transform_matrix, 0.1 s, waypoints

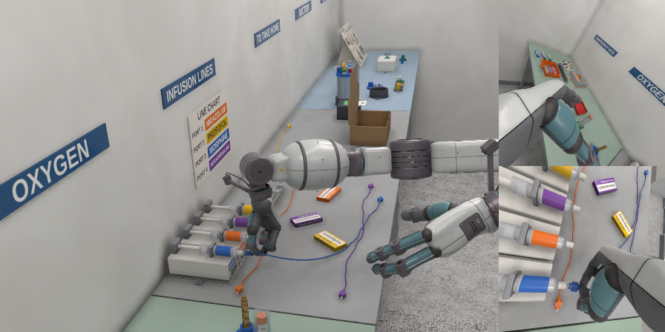R 968 -152 77, 22 60 -77, -51 -60 -61, 0, tips 22 47 133, 28 66 135, 9 55 82. L 637 268 381, 75 -49 -44, -46 -87 18, 119, tips 21 13 152, 30 -130 154, 6 -130 154. Base. Camera 734 1191 907, 16 -91 -38, -99 -14 -7
right matrix: 0.832 -0.510 0.220 0.968 -0.528 -0.604 0.596 -0.152 -0.171 -0.612 -0.772 0.077; gripper: 0.000; thumb: 0.022 0.047 0.133; index: 0.028 0.066 0.135; middle: 0.009 0.055 0.082
left matrix: 0.472 -0.463 0.750 0.637 -0.066 -0.867 -0.494 0.268 0.879 0.183 -0.440 0.381; gripper: 0.119; thumb: 0.021 0.013 0.152; index: 0.030 -0.130 0.154; middle: 0.006 -0.130 0.154
base: 0.000 0.000 0.000

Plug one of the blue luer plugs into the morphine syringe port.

right matrix: 0.856 -0.461 0.233 0.974 -0.499 -0.623 0.602 -0.155 -0.132 -0.631 -0.764 0.075; thumb: 0.025 0.053 0.130; index: 0.029 0.060 0.132; middle: 0.009 0.056 0.079
left matrix: 0.473 -0.463 0.750 0.638 -0.067 -0.867 -0.493 0.268 0.879 0.183 -0.441 0.380
base: -0.001 -0.001 0.000
